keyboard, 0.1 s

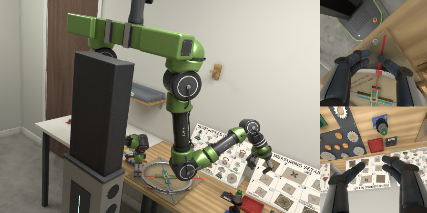R 573 590 1077, 25 93 28, -74 0 67, 38, tips 0 -28 145, 12 27 147, -12 27 147. L -5 892 1344, 3 98 -17, -15 18 97, 17, tips 0 18 146, 12 -16 146, -12 -17 147. Base. Camera 914, 5 31 95, 99 -16 0

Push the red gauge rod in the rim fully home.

L> d1 x1
